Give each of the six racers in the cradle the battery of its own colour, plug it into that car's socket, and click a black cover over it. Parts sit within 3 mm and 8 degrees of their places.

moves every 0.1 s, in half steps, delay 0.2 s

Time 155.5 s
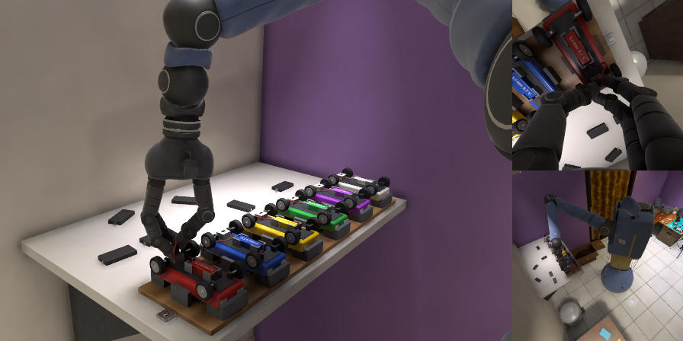C519 R470589419494599492406491467000t500493674i515516680m485500673e566461469

R498498501t500525485i500470485m500487493
Rt500528482i500467483m500485491
hold
Rt500528483m500485492
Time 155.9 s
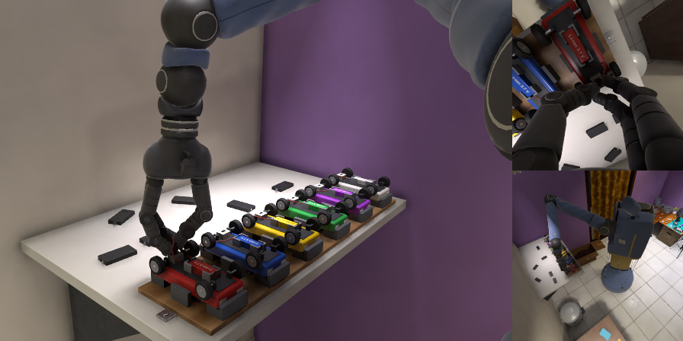C519 R469589419494599492406491467000t500493674i515515680m485500673e565461469

hold
hold
R503498497
R506498494
hold
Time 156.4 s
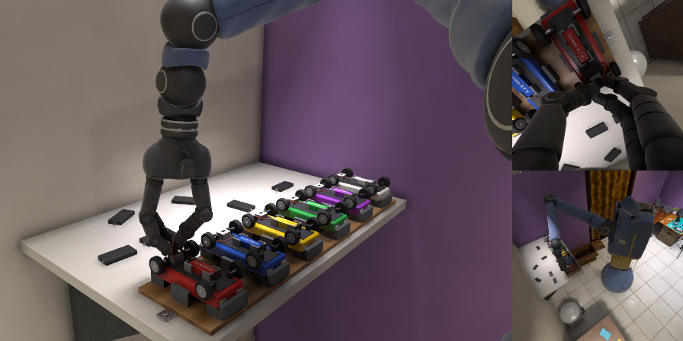C519 R469589419494599492406491467000t500493674i515516680m485500673e565461469

hold
R503500497
hold
R502498499t500526485i500469484m500487493
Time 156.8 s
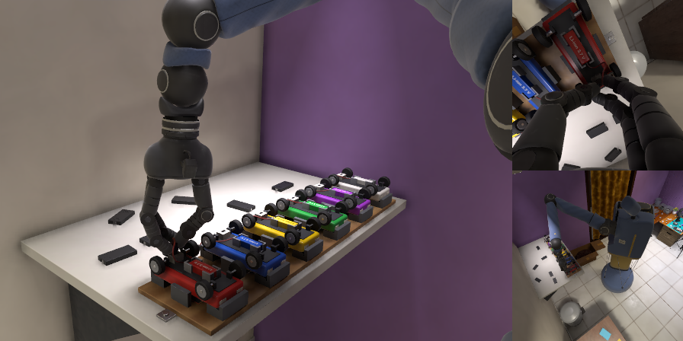C519 R470589418494599492406491467000t500493674i515516680m485500673e566461469

R502490499t500522487i500471486m500490494
R501484498t500520490i500473488m500491496
R490482505t500516492i500477490m500494498
R481488513502500499500t500512495i500481492m500498500
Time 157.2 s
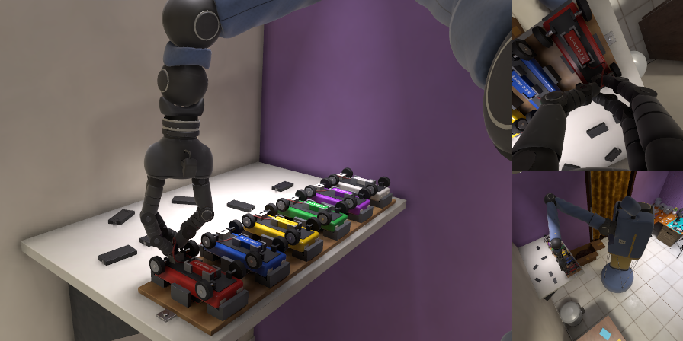C519 R470587419494599492406491467000t500493674i515516680m485500673e566460468

R481502513t500507497i500485494m500502501
R489514509502500499500t500506498i500486494m500503501
R495510503
R500502500i500487495
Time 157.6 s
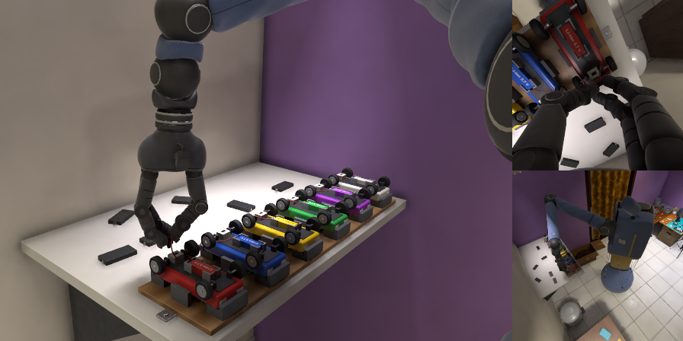C519 R466588421495600493406493467000t500491676i515516680m485502675e563461469

hold
hold
Rt500506497
R503498497
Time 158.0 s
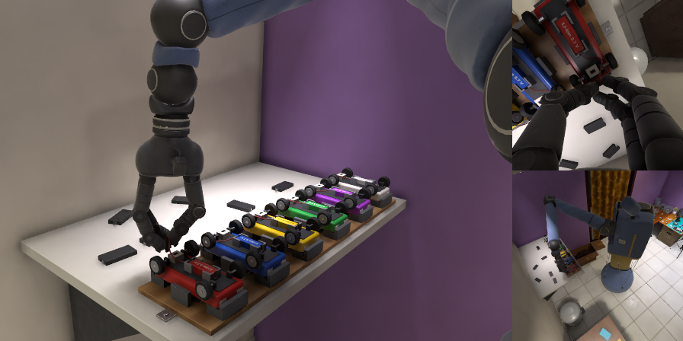C519 R466588422495600493406493467000t500491676i515516680m485502675e563462469

R508500494
R511500493
R511498491
R509496490
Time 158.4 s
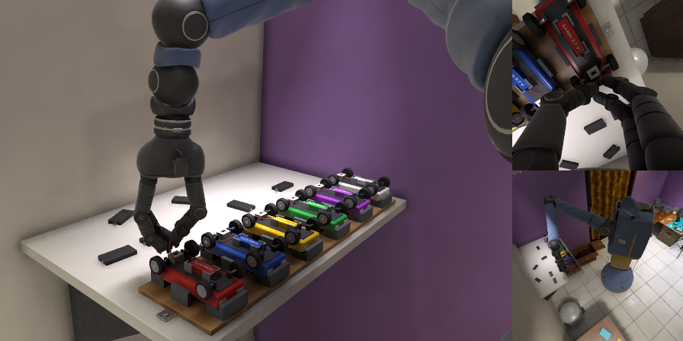C519 R467589421495600493406493467000t500491676i515516680m485502675e563462469

R511498491
R511498491
R511498491
R511496493
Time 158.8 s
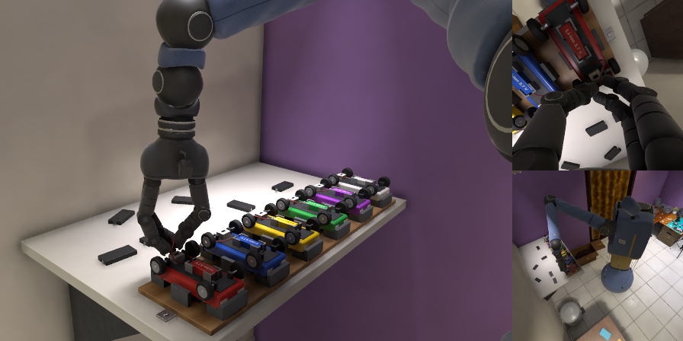C519 R469589419494600493406492467000t500491675i515516680m485502675e564461469

R508492494t500508496i500486494m500500501
R504488495t500510496i500484494m500499500
R503484497t500513494i500482492m500497498
R503486497t500512495i500482493m500497499
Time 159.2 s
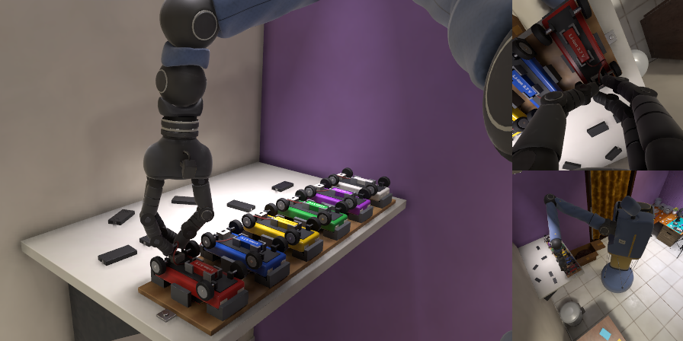C519 R470588419494600493406492467000t500492675i515516680m485502675e565460469

R503486497t500506498i500487495m500502501
hold
Rt500506497
hold
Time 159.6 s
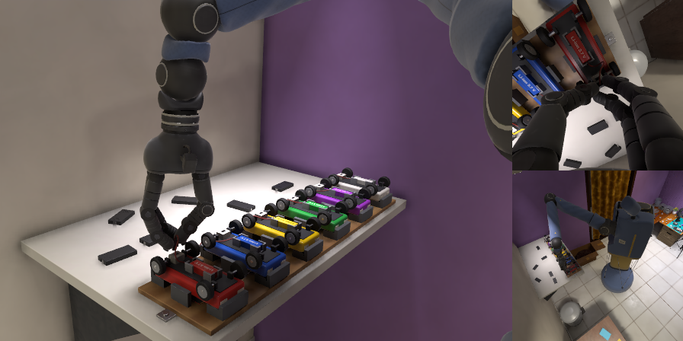C519 R470586419495600493406493467000t500491676i515516680m485503675e566459468

hold
R517496484
R529496473
R526504477
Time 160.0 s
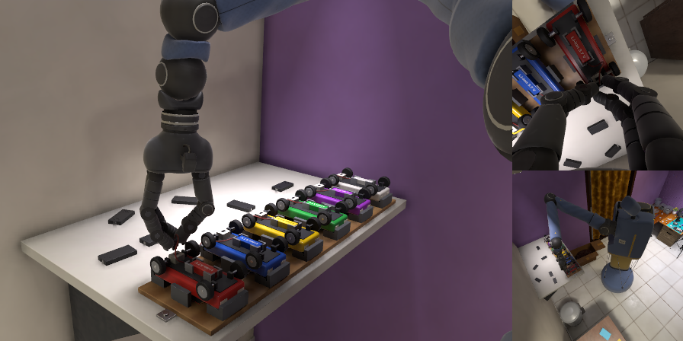C519 R472586418495600493406493467000t500491676i515516680m485503675e566459468

R517514486
R508512494
R503504497
hold
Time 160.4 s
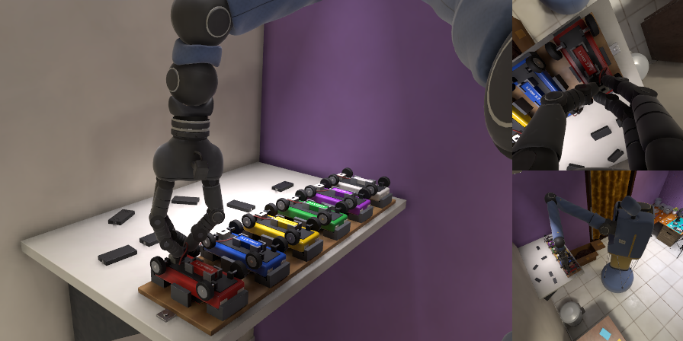C519 R475588414494600493406493467000t500491676i515516680m485503675e567460468

hold
hold
R502500499
R502502501
R499500504
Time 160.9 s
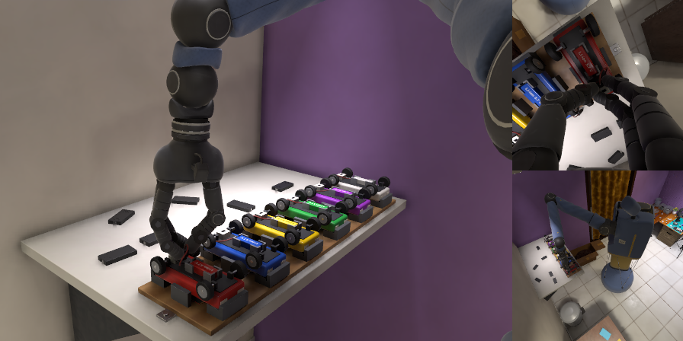C519 R475588414495600493406493467000t500491676i515516680m485503675e567460468

R494498505
R493498504
R492498506e496502501
R494496506e496498499
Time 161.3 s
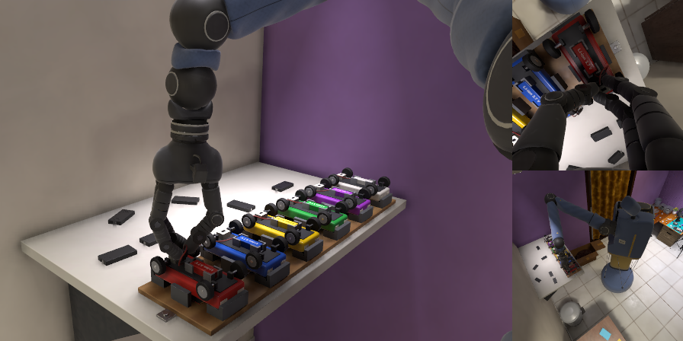C519 R474589416495600493406493467000t500491676i515516680m485503675e567461469

R495492503e500498500
R498490499e502498499
R502486501497500503500
R504484501492502506500
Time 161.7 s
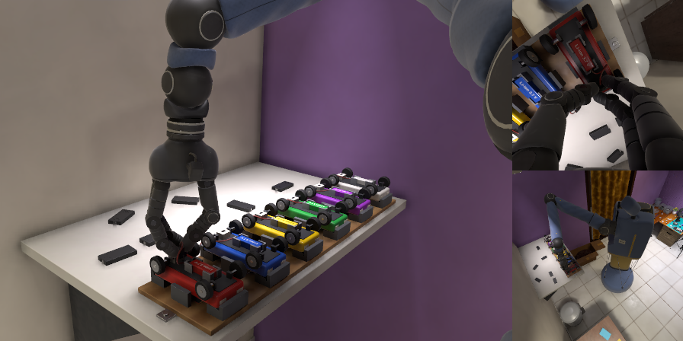C519 R473588417495600493406493467000t500491676i515516680m485503675e566460468

R502486501492502506500
R502494499
hold
hold
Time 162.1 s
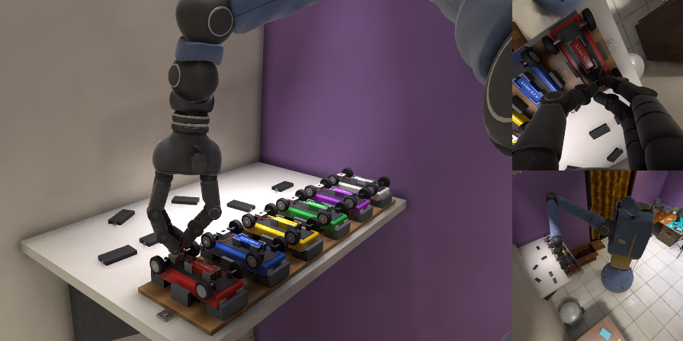C519 R473586417491599489406488468000t500491676i515516680m485503675e571458468

hold
R502498499t500511495i500485494m500498499
R500504500t500514493i500483493m500496498
R498508499i500482493
R499510498
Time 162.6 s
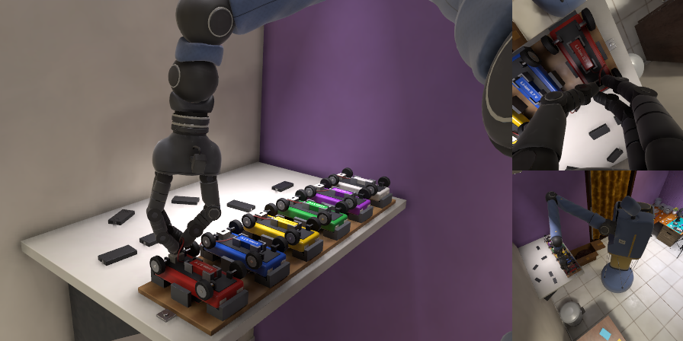C519 R473587417492599489406488468000t500492675i515516680m485502675e571459468

R501508498
R503506497t500515493i500480492m500495498
Rt500518491i500477490m500492496
Rt500521489i500475489m500490495
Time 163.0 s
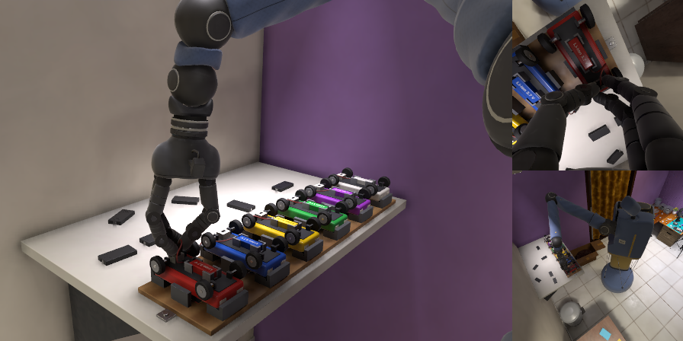C519 R472588417491599489406488468000t500492675i515516680m485502675e571460469

R501506498t500524486i500472487m500488493
Rt500526484i500470485m500485492
Rt500529482i500467484m500483491
R503502497
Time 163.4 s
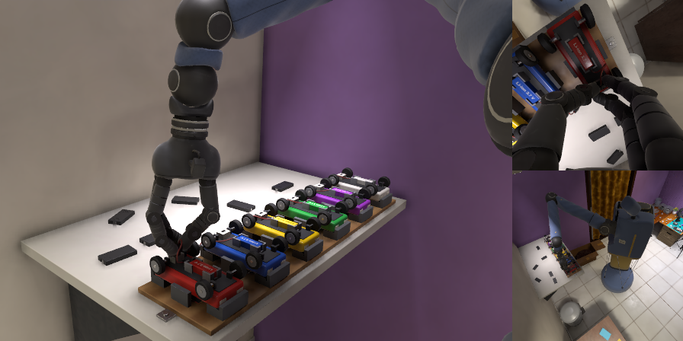C519 R472588417491599489406488468000t500493674i515516680m485501674e571460469

R503498497502502501500t500528483
R501496498
R498498501
R494498505t500527484i500468484m500485492
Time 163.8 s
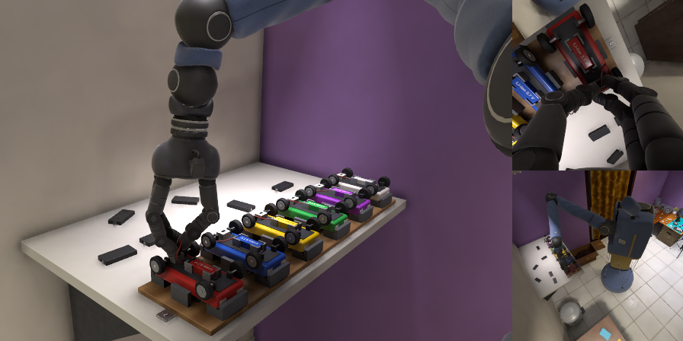C519 R472588417491599489406488469000t500493674i515516680m485501674e571460468

R494498505t500522488i500472487m500489495
R493500504t500524487i500470486m500488494
R493500502t500527484i500468484m500485492
R496498501t500528482i500467483m500484491
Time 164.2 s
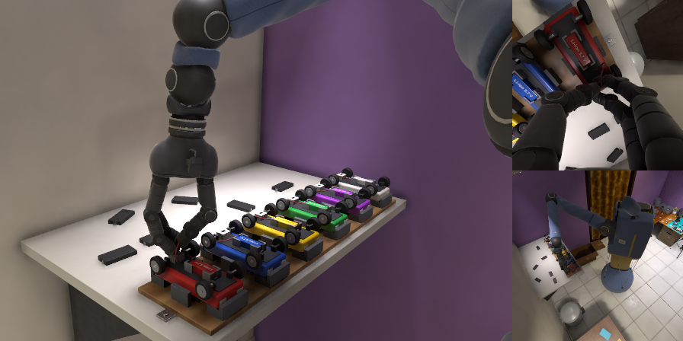C519 R471588418491599489406488469000t500493674i515516680m485501674e570461469

R498498499500500500500
R501498498
R505498497
R507500496
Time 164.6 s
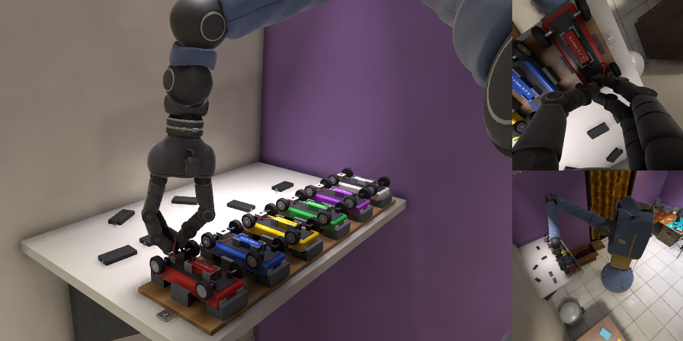C519 R470588419492599489406489469000t500493674i515516680m485500674e569461469

R504502493
R500502492
R501502496
hold
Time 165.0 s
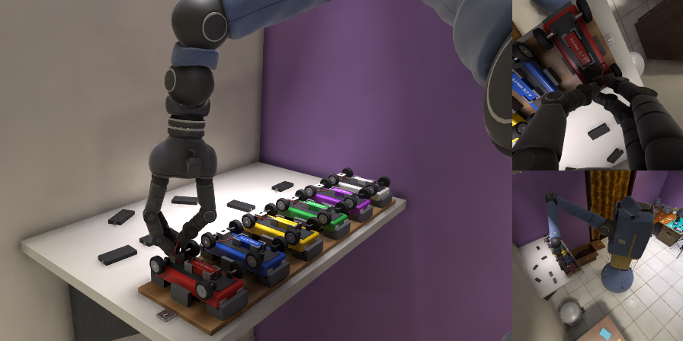C519 R471589418492599489406488469000t500494674i515516680m485500674e570461469

R503502497
hold
hold
R502504499497498503500
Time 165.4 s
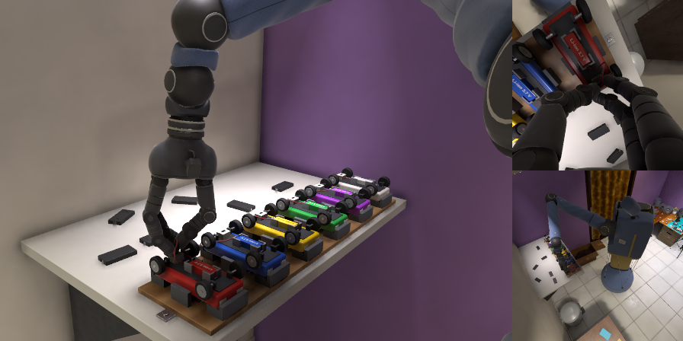C519 R471589418491599489406488469000t500494674i515516680m485501674e570461469

R504508501494498506500
R506510502
R504510499t500527484i500466483
R503512497501500498500
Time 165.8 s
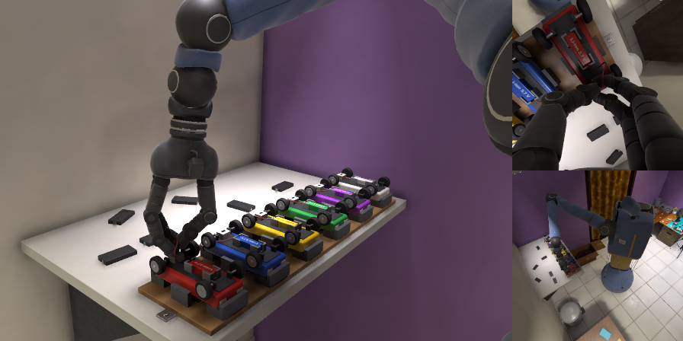C519 R471589419489598486406485469000t500494674i515516680m485501674e573461469

R503514497503500497500
R503514497506500495500
R503516497508500494500
R503518497509500492500
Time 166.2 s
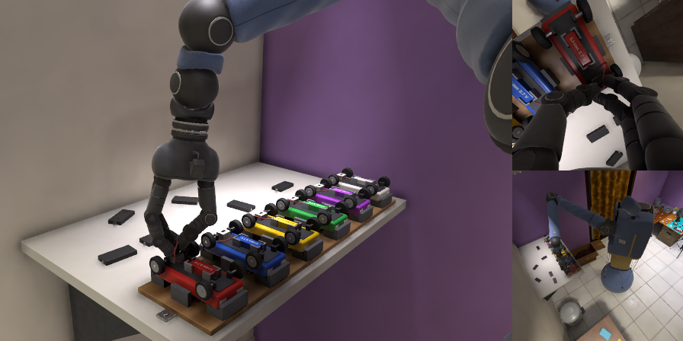C519 R471590419490599487406486468000t500495673i515517680m485501674e571462469

R503520497508500494500
hold
Rt500527484i500467484
R505516497
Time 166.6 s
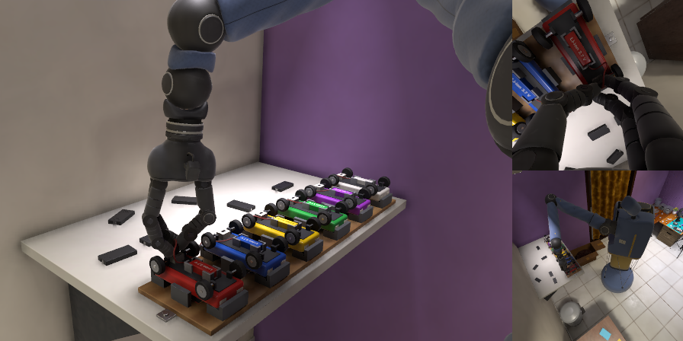C519 R471590418493599491406490468000t500495673i515517679m485501674e568463470

R503512497
R503506497
R503502497
hold
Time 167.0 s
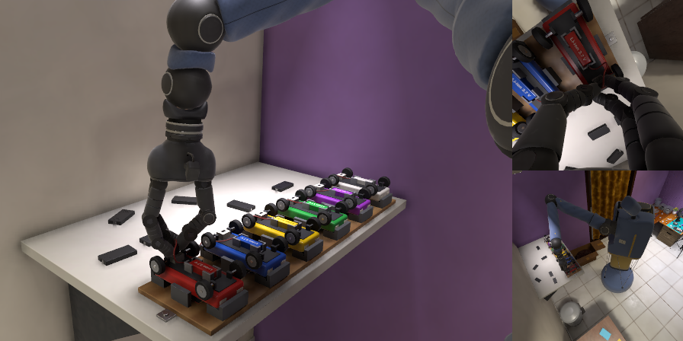C519 R471590418493599491406490468000t500495673i515517679m485501674e567463470

R503502497502500499500
hold
hold
hold
